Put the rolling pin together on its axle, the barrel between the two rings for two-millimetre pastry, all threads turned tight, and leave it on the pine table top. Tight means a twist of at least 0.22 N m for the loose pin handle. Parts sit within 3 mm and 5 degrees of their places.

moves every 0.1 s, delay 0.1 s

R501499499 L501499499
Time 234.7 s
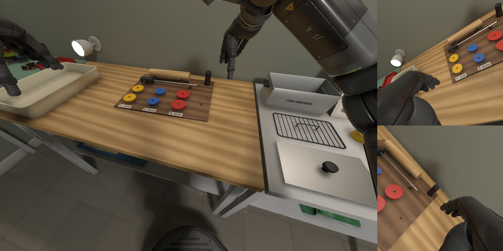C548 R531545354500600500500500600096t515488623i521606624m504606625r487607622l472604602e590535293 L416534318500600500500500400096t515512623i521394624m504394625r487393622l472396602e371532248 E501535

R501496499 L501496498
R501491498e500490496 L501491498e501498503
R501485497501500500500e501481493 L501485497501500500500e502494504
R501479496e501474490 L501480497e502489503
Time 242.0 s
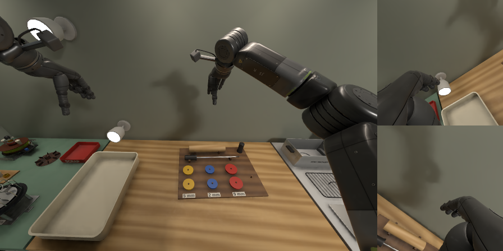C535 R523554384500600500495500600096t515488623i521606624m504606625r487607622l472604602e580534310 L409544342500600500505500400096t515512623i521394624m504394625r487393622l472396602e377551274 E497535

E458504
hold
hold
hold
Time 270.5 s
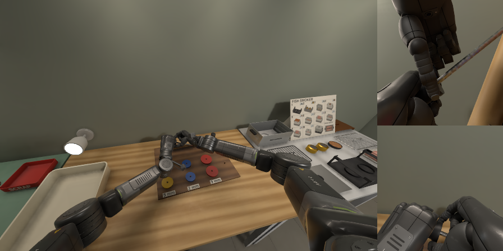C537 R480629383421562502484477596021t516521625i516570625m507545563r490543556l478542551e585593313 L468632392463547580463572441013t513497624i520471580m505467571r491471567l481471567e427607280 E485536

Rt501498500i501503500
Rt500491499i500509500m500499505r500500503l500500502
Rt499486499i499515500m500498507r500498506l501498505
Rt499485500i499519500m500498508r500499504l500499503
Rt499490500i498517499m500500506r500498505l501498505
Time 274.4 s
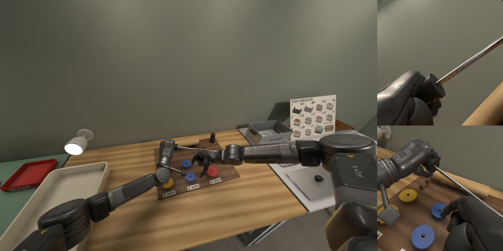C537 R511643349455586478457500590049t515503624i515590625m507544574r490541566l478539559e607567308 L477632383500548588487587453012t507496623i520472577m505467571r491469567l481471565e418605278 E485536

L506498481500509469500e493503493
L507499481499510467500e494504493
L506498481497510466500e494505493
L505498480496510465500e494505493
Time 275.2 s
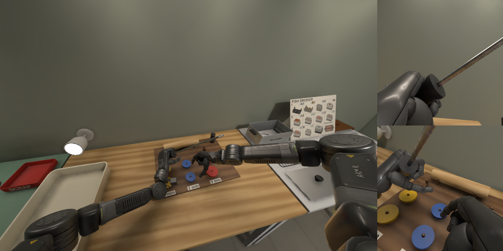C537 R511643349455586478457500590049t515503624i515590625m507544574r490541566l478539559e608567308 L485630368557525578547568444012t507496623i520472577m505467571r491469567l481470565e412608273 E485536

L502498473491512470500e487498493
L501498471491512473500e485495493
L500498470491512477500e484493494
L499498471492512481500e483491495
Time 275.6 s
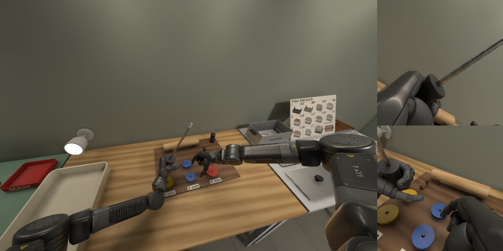C537 R511643349455586478457500590049t515503624i515590625m507544574r490541566l478539559e608567308 L487629357575505566560537429012t507496623i520472577m505467571r491469567l481470565e407608270 E485536

L498498473492511485500e484491496
L498498476494509488500e485491496
L498498480495507492500e489492497
L498499486497505495500e492494498
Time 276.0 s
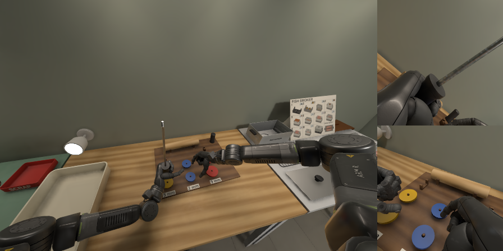C537 R511643349455586478457500590049t515503624i515590625m507544574r490541566l478539559e608567308 L487629346584493554555516418012t507496623i520472577m505467571r491469567l481470565e401605268 E485536

L498498492499503497500e495496499
L499499496500502499500
hold
hold
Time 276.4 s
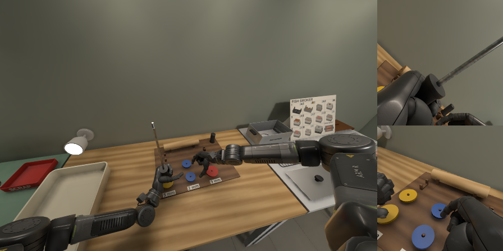C537 R511643349455586478457500590049t515503624i515590625m507544574r490541566l478539559e608567308 L486629343586490550551511415012t507496623i520472577m505467571r491469567l481470565e399603267 E485536

hold
R493508496
R488518494
R486522493
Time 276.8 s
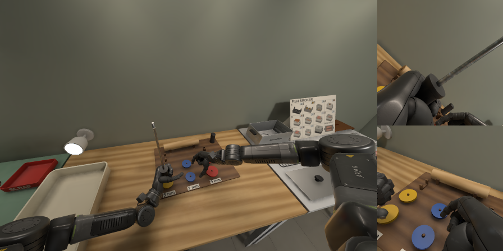C536 R511644349455586478457500590049t515503624i515590625m507544574r490541566l478539559e607568308 L486629343586490550551512415012t507496623i520472577m505467571r491469567l481470565e399603267 E485536

R488518495
R490514495
R492513495
R493512495
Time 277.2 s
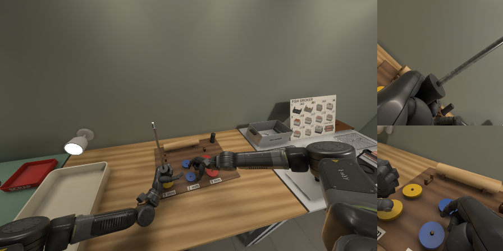C537 R506652347455586478457500590049t515503624i515590625m507544574r490541566l478539559e604576309 L486629343586490550551512415012t507496623i520472577m505467571r491469567l481470565e399603267 E485536

R494510497
R496506498
hold
hold
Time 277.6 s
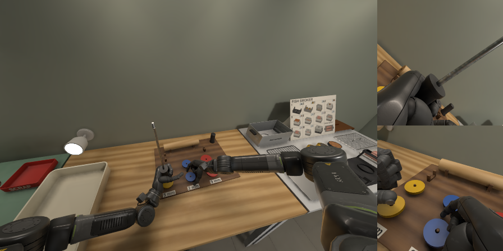C537 R504656346455586478457500590049t515503624i515590625m507544574r490541566l478539559e602580309 L486629343586490550551512415012t507496623i520472577m505467571r491469567l481470565e399603267 E485536

hold
Rt500507500i500494500
Rt500513500i500488500
Rt500513500i500487500
Rt500512500i500488500
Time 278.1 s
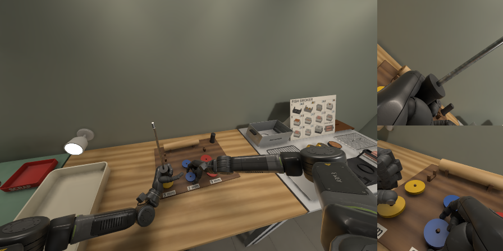C537 R504656346455586478457500590036t515511624i515582625m507544574r490541566l478539559e602580309 L486629343586490550551512415012t507496623i520472577m505467571r491469567l481470565e399603267 E485536

Rt500505500i500492500
Ri501494500m500500499r500500499
Rt501511499i502488498m500500497r500500497l501500498
Rt501517498i502483497
Rm500500497r500500497l501500497
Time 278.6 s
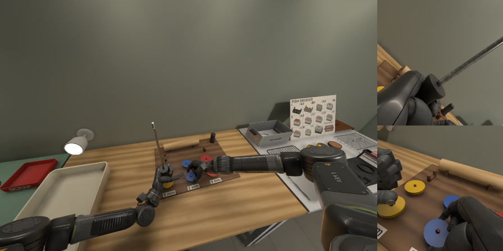C537 R504656346455586478457500590032t515514624i515578626m507544573r490541565l479539559e602580309 L486629343586490550551512415012t507496623i520472577m505467571r491469567l481470565e399603267 E485536

Rt502519497i502482497m500500497r500500497
Rm500500497l500500498
Rm500500497r500500497l500500498
Rt501518497m500500497l500500498
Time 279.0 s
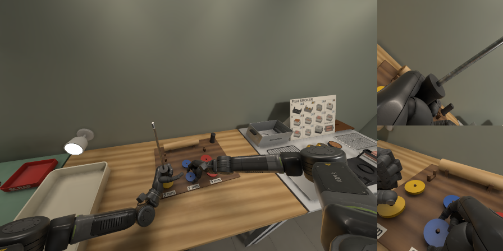C537 R504656346455586478457500590030t515515624i515578625m507544568r490540561l479540555e602580309 L486629343586490550551512415012t507496623i520472577m505467571r491469567l481470565e399603267 E485536

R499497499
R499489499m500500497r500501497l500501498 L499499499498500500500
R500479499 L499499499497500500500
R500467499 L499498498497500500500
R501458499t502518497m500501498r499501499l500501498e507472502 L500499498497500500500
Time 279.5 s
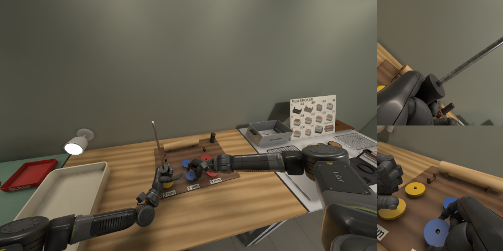C537 R504653346455586478457500590031t515515624i516578626m507544565r490541558l479540553e603578309 L486629343586491550551510415012t507496623i520472577m505467571r491469567l481470565e398603267 E485536

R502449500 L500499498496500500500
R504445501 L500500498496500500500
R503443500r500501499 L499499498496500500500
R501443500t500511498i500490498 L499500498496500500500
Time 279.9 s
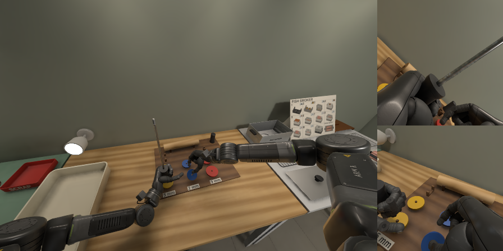C537 R505635347455587478457500590011t516528623i517563623m507545563r490542557l478541551e607567309 L487629342586493551551506414012t507496623i520472577m505467571r491469567l481470565e398602267 E485536

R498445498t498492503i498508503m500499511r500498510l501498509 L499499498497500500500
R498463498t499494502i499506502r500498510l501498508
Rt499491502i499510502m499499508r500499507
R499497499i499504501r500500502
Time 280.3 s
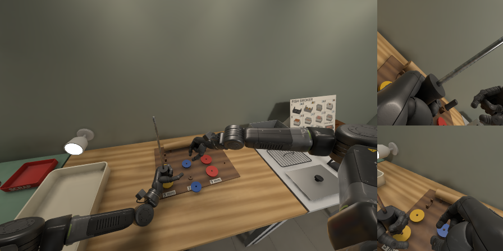C536 R505615347455587478457500590010t515529624i516564625m507543571r490540564l479539557e610558307 L486629342586494551551502414012t507496623i520472577m505467571r491469567l481470565e397602266 E485536

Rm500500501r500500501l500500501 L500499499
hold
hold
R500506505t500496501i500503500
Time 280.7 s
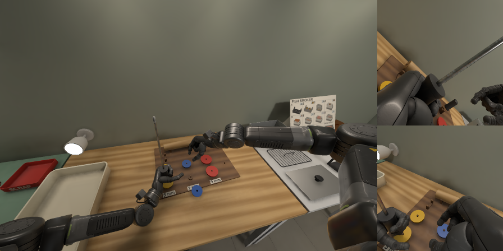C537 R505615347455586478457500590015t515526624i515569626m507543574r490540566l479539559e609558307 L486629342586494551551502414012t507496623i520472577m505467571r491469567l481470565e397602266 E485536

R500515512t500491501i500509500
R500524519t500486500i500514499
R500529524t500483500i500517500
R500533528t500486500i500514500
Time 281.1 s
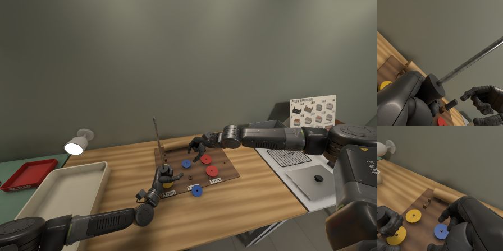C536 R505621352455586478456500590031t515515625i515579625m507544574r490540566l479539560e607560309 L486629342586494551551502414012t507496623i520472577m505467571r491469567l481470565e397602266 E485536

R500534530t500491500i500508500
R501535530
R500535529e478512514
R497535521
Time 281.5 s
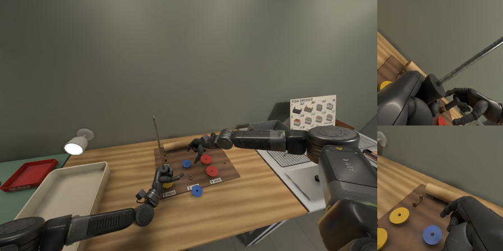C537 R505635364455586478456500590048t515504625i515590625m507544574r490540566l479539560e601565314 L487629342586494551551502414012t507496623i520472577m505467571r491469567l481470565e397602266 E485536

R493533513
R490529503
R490522498
R491515495
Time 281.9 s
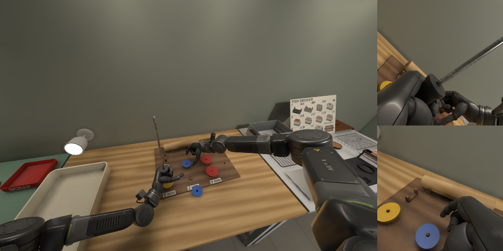C537 R502648369455586478456500590049t515503625i515590625m507544574r490540566l479539560e593571317 L487629342586494551551502414012t507496623i520472577m505467571r491469567l481470565e397602266 E485536

R493512495
R494510496
R494510496
R494509497
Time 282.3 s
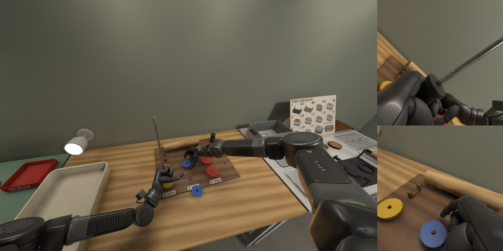C537 R500654368455586478457500590049t515503625i515590625m507544574r490540566l479539560e590575318 L487629342586494551551502414012t507496623i520472577m505467571r491469567l481470565e397602266 E485536

R495507497
R497504498
hold
hold
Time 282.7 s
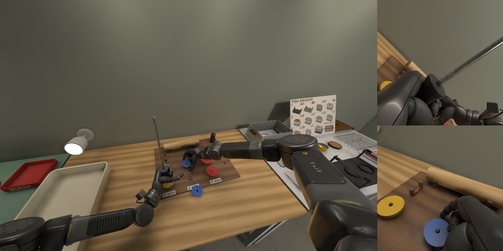C537 R498657367455586478457500590049t515503625i515590625m507544574r490540566l479539560e588577319 L487629342586494551551502414012t507496623i520472577m505467571r491469567l481470565e397602266 E485536

hold
Rt500505500i500495500
Rt500510500i500489500
Rt500511500i500488500
Rt500510500i500488500
Rt500509500i500488500
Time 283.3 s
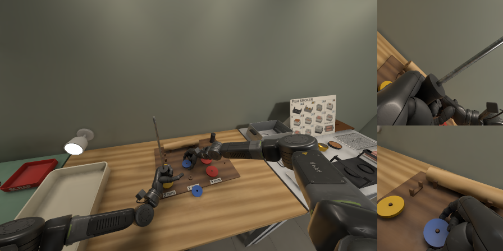C537 R498656367455586478457500590036t515511625i515581625m507544574r490540566l479539560e588577319 L487629342586494551551502414012t507496623i520472577m505467571r491469567l481470565e397602266 E485536

Rt500500499i500497500
Rt500507499i501492499m500500498r500500498l500500498
Rt501515498i502486497m500500497r500500497
Rt501517498i502484497m500500497l501500497
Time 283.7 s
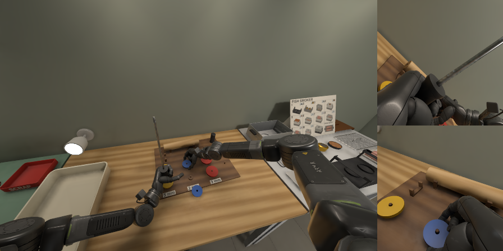C537 R498656367455586478457500590033t515513624i515577626m507544574r490540566l479539559e588577319 L487629342586494551551502414012t507496623i520472577m505467571r491469567l481470565e397602266 E485536

Rt501520497i502482496m500500497r500500497
Rm500500497r500500497l501501497
Rm500500497
Rm500500497r500500497l500500498
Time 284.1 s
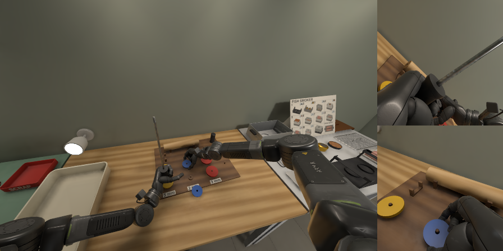C537 R498656367455586478457500590031t515514624i515576625m507544569r490540562l479540555e588577319 L487629342586494551551502414012t507496623i520472577m505467571r491469567l481470565e397602266 E485536

R500498499m500500497l500500498
R500493499t501519497m500500497r500501497l500500498
R500488499e502492501
R500483499m500501498r500501498l500501498e502489502
R499480498
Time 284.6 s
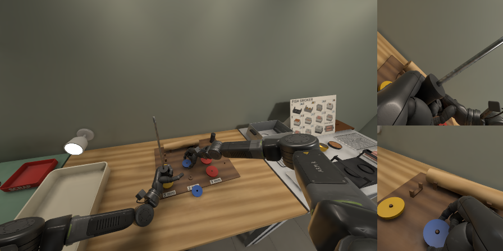C537 R498655367455586478457500590031t515514624i515576625m507544565r490541558l479540553e589576319 L487629342586494551551502414012t507496623i520472577m505467571r491469567l481470565e397602266 E485536

R499473497
R498464496m500501499r500501499l500501499
R495453493
R493447490
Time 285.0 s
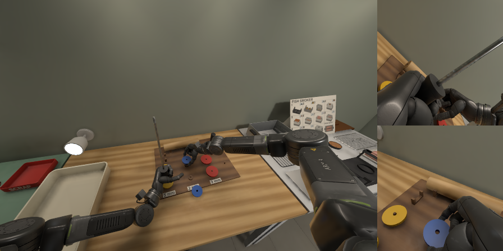C537 R498645366455587478457500590032t515514624i515576625m507545564r490541557l478541551e592571318 L487630342586494551551502414012t507496623i520472577m505467571r491469567l481470565e397602266 E485536

R492443489r499501499e509474498
R492443489e506473499
R491442488e504474499
R492443488e506475497
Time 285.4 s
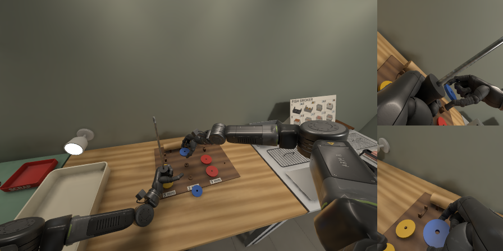C537 R495624363455587479457500590032t515514624i515576625m507545563r490542556l478542551e596561317 L487629342586494551551502414012t507496623i520472577m505467571r491469567l481470565e397602266 E485536

R492442489
R492442489
R492442489
R493443490e499476498
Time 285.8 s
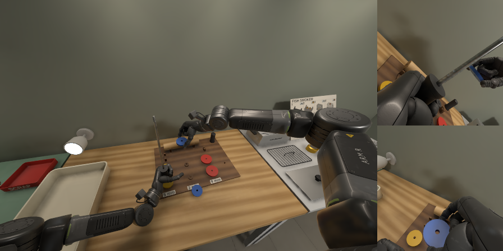C537 R492601359455587478457500590032t515514624i515576625m507545563r490543556l478542551e597551316 L487629342586494551551502414012t507496623i520472577m505467571r491469567l481470565e397602266 E485536

R492443489501499500500e498476498
R492442490e496474498
R492444489
R492442490
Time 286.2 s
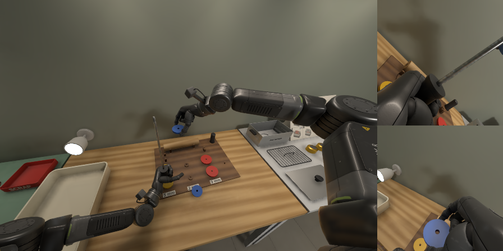C537 R490579355455587479456499590032t515514624i515576625m507545563r490543556l478542551e596543315 L487629342586494551551502414012t507496623i520472577m505467571r491469567l481470565e397602266 E485536

R493443489
R492444487e491474497
R492454478
R491466468
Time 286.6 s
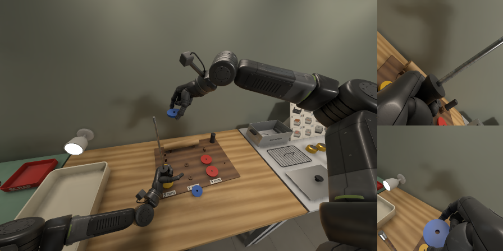C537 R487557352455587479456499590032t515514624i515576625m507545563r490543556l478542551e593533315 L487629342586494551551502414012t507496623i520472577m505467571r491469567l481470565e397602266 E485536

R492482465
R493494469
R495500479
R498500488
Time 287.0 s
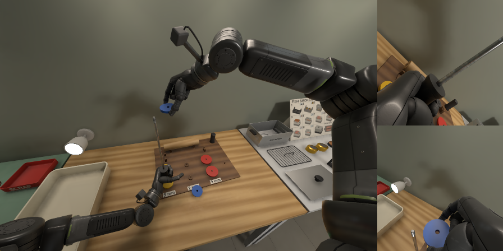C536 R484549340455587479456499590032t515514624i515576625m507545563r490543556l478542551e592527313 L487629342586494551551502414012t507496623i520472577m505467571r491469567l481470565e397602266 E485536

R499499494
R500499496
hold
hold
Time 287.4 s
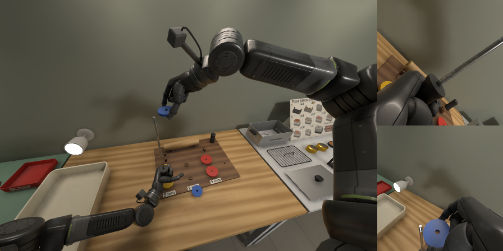C537 R484549337455587479456499590032t515514624i515576625m507545563r490543556l478542551e592527313 L487630342586494551551502414012t507496623i520472577m505467571r491469567l481470565e397602266 E485536

hold
hold
R499499499
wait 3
R491500496
R483500494
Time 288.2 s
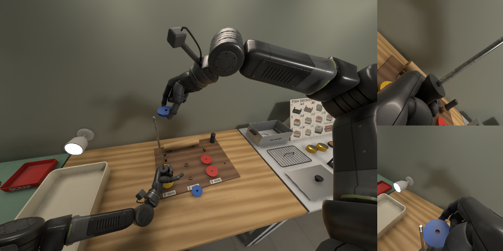C536 R483549337455587479456499590032t515514624i515576625m507545563r490543556l478542551e592527313 L487629342586494551551502414012t507496623i520472577m505467571r491469567l481470565e397602266 E485536

R478501493
R479501493e484492504
R484501494
R490500495
